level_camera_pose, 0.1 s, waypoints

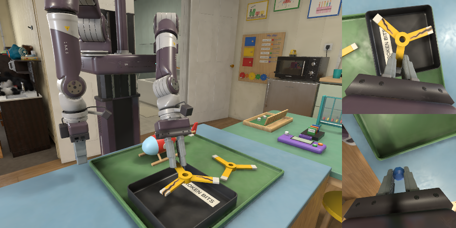R -276 311 559, 0 100 0, 53 0 -85, 27. L 22 294 503, 16 88 -45, -94 0 -34, 19. Base. Camera 380, 0 29 96, 100 -1 0
R431578390500600500553500415027 L506574376516588455406500466019 B500500500

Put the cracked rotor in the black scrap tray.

R431578390500600499553500415000 L507584375516588455406500466000
